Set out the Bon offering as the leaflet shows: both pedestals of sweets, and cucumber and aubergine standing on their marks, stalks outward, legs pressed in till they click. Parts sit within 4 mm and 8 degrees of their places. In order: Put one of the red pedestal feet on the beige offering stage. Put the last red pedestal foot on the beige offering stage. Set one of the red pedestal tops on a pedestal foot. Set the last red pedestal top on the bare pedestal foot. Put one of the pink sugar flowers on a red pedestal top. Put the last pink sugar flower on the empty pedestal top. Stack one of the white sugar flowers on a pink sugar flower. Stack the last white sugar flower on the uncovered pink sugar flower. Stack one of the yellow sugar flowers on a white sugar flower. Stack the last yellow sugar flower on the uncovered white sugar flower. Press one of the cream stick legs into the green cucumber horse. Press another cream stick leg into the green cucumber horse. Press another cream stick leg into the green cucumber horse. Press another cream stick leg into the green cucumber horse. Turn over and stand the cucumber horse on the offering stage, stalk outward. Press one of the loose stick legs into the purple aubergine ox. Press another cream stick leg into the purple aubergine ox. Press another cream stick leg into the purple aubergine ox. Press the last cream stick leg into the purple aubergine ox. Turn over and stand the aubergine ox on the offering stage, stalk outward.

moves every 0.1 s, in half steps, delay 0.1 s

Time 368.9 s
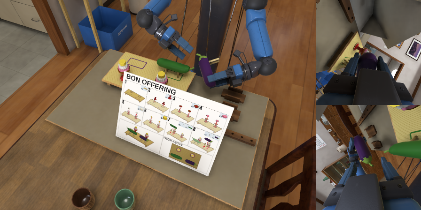C553 R527662441578549461470584545074e510634539 L546675412404526492478407470056e604634492

R510500497478474489500 L474476519484516529500
R510500497478474489500 L475476521485516531500
R508502498478474489500 L475476521485514531500
R506502499478476489500 L475478521486514528500
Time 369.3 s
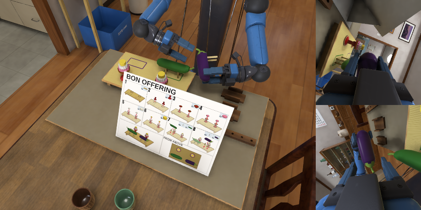C553 R530662440590534472470593520074e507634529 L540669417400499504500401484056e604634486

R505500497483480491500 L477478520486514528500
R503500498488486495500 L480478521486514528500
R503500501494492497500 L482482517488512523500
L488488511493510516500
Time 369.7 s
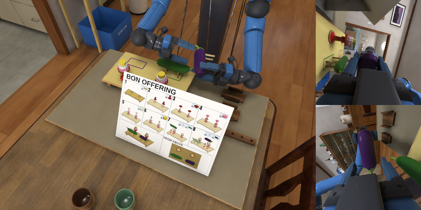C553 R531662440594527480474596506074e505634525 L535665421403481514518402493056e603634480

L495492507
R500500500 L497496504499502503500
L499500503
hold
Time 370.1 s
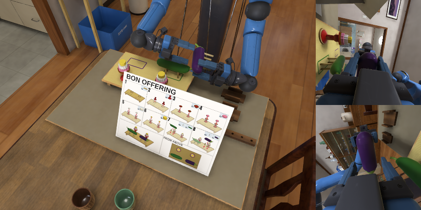C553 R531662440595526481475597505074e504634524 L533664423405474519526403496056e603634477

R500500500
hold
hold
R516504500
R533508498501500502500
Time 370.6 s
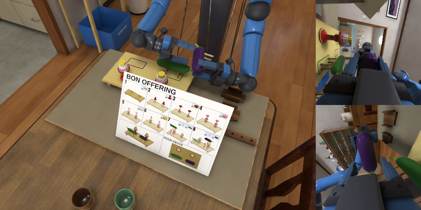C553 R531662440595526481475597505074e504634524 L533664423405474519526403496056e603634477

R541510495
R543510494
R536510496
R525506495
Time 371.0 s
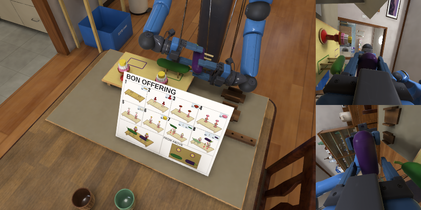C553 R540665439595527481474596505074e505634525 L534664423405474519526403496056e603634477

R512502498
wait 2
R500500500500500500460
R502500499500500500460
R502500499500500500460
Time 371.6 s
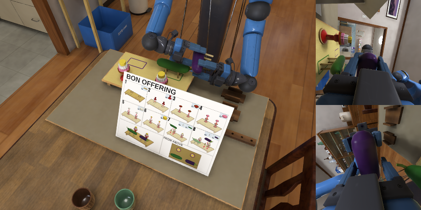C553 R543665438595527481474596505074e506634525 L533664423405474519526403495056e603634477

hold
R498500501500500500460
R499500503500500500460
R501500502500500500490
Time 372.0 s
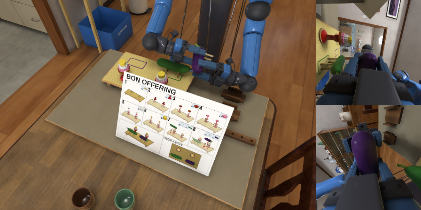C553 R543666438595527481474596505056e506634525 L533664423405474519525403496056e603634477

R500498500500500500490
R500498500500500500490
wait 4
L500500500500500500519
hold
hold
hold
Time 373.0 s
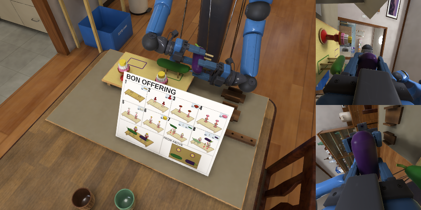C553 R543665438595527481474596505056e506634525 L533664423405474519526403495060e603634477

hold
hold
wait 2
R473492506498500501500 L515504498
R447484512497500504500 L531508494
